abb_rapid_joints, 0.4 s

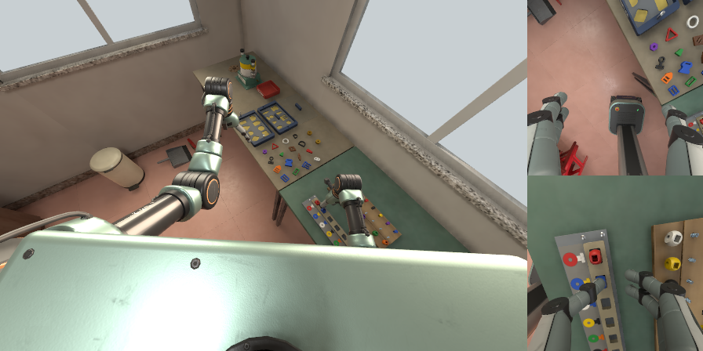R joints -4 7 91 4 -85 61, 402 -287 60, 4 -4 -100, 50 -87 5, 27, tips 0 -23 146, 12 21 147, -12 21 147. L joints 38 -9 70 -8 -108 93, 598 165 262, 0 0 -100, 0 -100 0, 126, tips 0 75 145, 12 -74 147, -12 -74 147. Torso joints 890. Base. Camera 117 3 853, 47 2 -88, 5 -100 0
T_ROB_R: MoveAbsJ [-3.9,6.6,91.1,4.1,-85.1,60.5], vmax, fine, tool0;
T_ROB_R: g_MoveTo 26.9;
T_ROB_R: Set_thumb [0.0,-22.7,145.6];
T_ROB_R: Set_index [11.5,21.5,147.0];
T_ROB_R: Set_middle [-11.5,21.2,146.5];
T_ROB_L: MoveAbsJ [37.8,-9.1,70.0,-7.6,-108.0,93.3], vmax, fine, tool0;
T_ROB_L: g_MoveTo 126.1;
T_ROB_L: Set_thumb [0.0,75.1,145.4];
T_ROB_L: Set_index [11.5,-74.1,146.5];
T_ROB_L: Set_middle [-11.5,-74.1,146.5];
Set_torso [890.3];
Set_base [0.0,0.0,0.0];

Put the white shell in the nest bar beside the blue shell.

T_ROB_R: MoveAbsJ [10.1,10.6,74.2,7.7,-83.2,73.5], vmax, fine, tool0;
T_ROB_R: Set_thumb [0.0,-22.8,145.5];
T_ROB_R: Set_index [11.5,21.6,146.9];
T_ROB_R: Set_middle [-11.5,20.8,146.5];
T_ROB_L: MoveAbsJ [37.7,-9.1,70.3,-7.6,-108.1,93.2], vmax, fine, tool0;
Set_base [-0.1,-0.3,0.0];
